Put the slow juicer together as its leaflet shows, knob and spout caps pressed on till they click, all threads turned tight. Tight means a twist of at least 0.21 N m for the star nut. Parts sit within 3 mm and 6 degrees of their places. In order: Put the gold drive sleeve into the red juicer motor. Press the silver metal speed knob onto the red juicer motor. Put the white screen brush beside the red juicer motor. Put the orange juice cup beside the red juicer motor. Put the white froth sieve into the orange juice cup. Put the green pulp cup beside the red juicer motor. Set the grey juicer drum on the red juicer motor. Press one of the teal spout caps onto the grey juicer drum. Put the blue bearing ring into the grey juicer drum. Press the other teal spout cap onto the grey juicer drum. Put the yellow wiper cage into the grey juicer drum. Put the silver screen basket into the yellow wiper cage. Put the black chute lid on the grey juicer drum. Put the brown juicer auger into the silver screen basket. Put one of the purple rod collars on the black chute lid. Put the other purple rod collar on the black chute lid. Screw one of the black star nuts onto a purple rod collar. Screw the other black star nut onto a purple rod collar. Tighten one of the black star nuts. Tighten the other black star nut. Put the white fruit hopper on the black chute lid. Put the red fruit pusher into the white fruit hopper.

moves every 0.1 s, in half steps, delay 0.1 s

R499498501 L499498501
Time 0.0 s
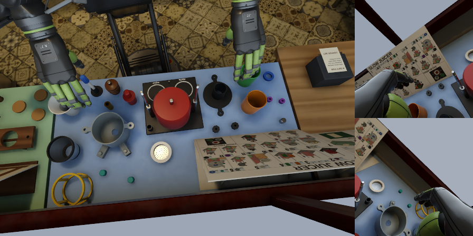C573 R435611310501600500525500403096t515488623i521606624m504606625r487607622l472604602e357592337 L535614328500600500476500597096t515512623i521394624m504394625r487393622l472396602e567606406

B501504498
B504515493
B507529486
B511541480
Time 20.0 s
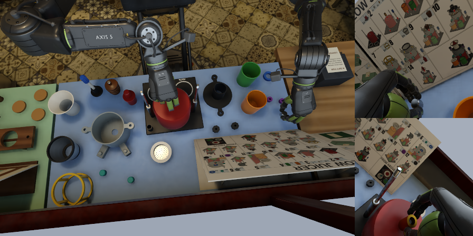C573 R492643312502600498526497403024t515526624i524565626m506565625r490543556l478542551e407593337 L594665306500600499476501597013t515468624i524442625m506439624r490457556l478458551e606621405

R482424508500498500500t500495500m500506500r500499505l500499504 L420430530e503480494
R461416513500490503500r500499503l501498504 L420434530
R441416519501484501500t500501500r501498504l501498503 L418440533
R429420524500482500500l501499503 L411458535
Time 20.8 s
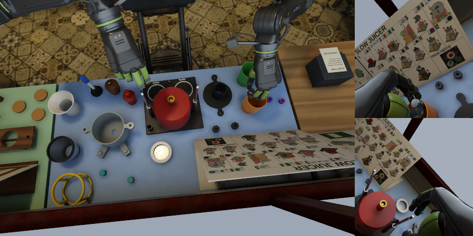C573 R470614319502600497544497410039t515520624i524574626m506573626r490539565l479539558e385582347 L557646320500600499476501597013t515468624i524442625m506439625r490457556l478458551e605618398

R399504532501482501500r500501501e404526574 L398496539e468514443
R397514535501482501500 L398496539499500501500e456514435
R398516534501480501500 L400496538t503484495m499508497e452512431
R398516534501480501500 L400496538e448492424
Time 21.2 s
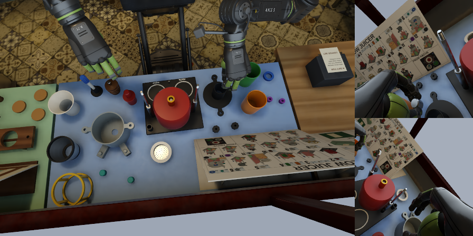C573 R448615326501600498556498417039t515520624i524574626m506573626r490540566l479539560e364587363 L535646329499600498476501597013t513468624i524442625m507438625r490457556l478458551e597622386

R402518532500480500500 L401498539e445470421
R411536532500480500500 L404512539e443464426
R420552527501480501500 L411528537e435460432
R432566524501480501500 L418542533t504484495e438468440
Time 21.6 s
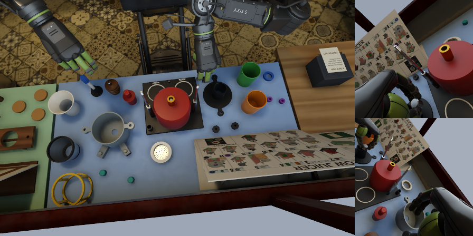C573 R428622332501600498568498426039t515520624i524574626m506573626r490540566l479539560e350596386 L514648337500600498476502597013t514468624i524442625m507438625r490457556l478458551e585617370

R436576522501482501500 L422556531e431472445
R439582522500482503500 L423562533e423480448
R443578521500482503500 L423562533e412480451
R457558517499486501500 L430560528500500503500e409476460
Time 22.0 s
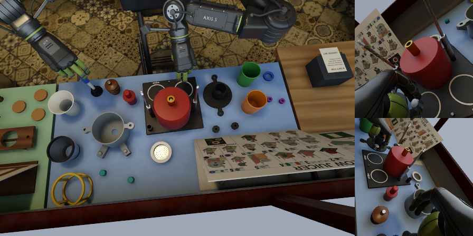C573 R413639337500600499577499437039t515520624i524574626m506573626r490540566l479539560e345601406 L497661344500600499476501597013t515468624i524442625m507439625r490457556l478458551e569611357

R471540511499490501500 L442558525e415474468
R486520506 L462544517e441490481
R497504503500498500500 L483526509
L496514504
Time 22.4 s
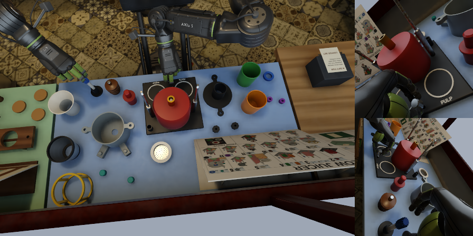C573 R407646338500600499581499442039t515520624i524574626m506573626r490540566l479539560e344601414 L486672348499600498475501597013t515468624i524442625m507439625r490457556l478458551e552607351

hold
hold
hold
hold
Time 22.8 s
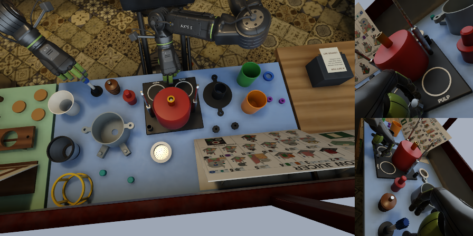C573 R407646339500600499581499442039t515520624i524574626m506573626r490540566l479539560e344601414 L485673348499600499476501597013t515468624i524442625m507439625r490457556l478458551e551609350

hold
R504496501 L504498501
R506496500
L504500501
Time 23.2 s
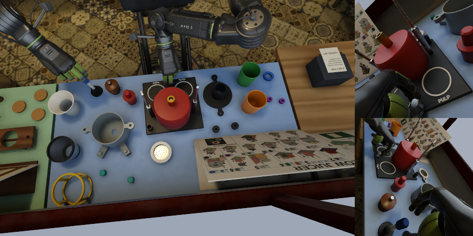C573 R408646338500600499581499442039t515520624i524574626m506573626r490540566l479539560e344601414 L485673348499600499476501597013t515468624i524442625m507439625r490457556l478458551e551609351

hold
hold
hold
L503500500
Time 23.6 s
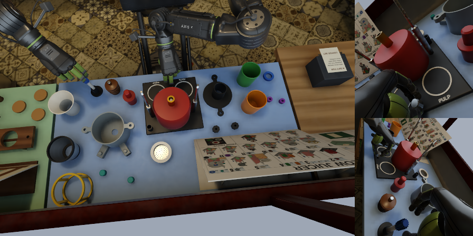C573 R408646338500600499581499442039t515520624i524574626m506573626r490540566l479539560e344601413 L486673348499600499476501597013t515468624i524442625m507439625r490457556l478458551e551609351

L506502497500502497500
L507504495t504484495
L504508498500500497500
L503510500
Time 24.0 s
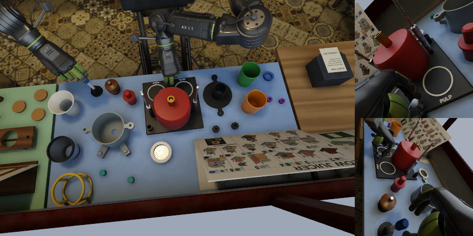C573 R408646338500600499581499442039t515520624i524574626m506573626r490540566l479539560e344601413 L487674347501600499476501597013t515468624i524442625m507439625r490457556l478458551e552609351

L501510501
L501510501
L501508501
hold
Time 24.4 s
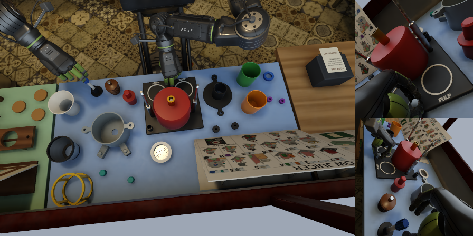C573 R408646338500600499581499442039t515520624i524574626m506573626r490540566l479539560e344601413 L487677347501600499476502597013t516468624i524442625m507439625r490457556l478458551e551610351

hold
hold
L500500503t503476491i497512495m499510495
L501504501t504471488i497515494m499513494
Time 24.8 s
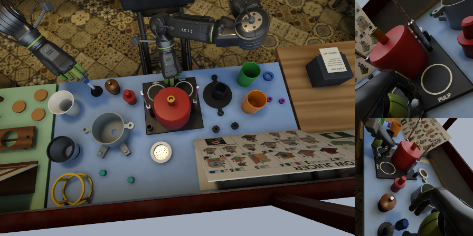C573 R408646338500600499581499442039t515520624i524574626m506573626r490540566l479539560e344601413 L487677347501600499476502597013t516468624i524442625m506439625r490457556l478458551e551611351

L501506501t504471487m499513493
L501508501t504470487i497517493m500515493
L501508501
L501510501
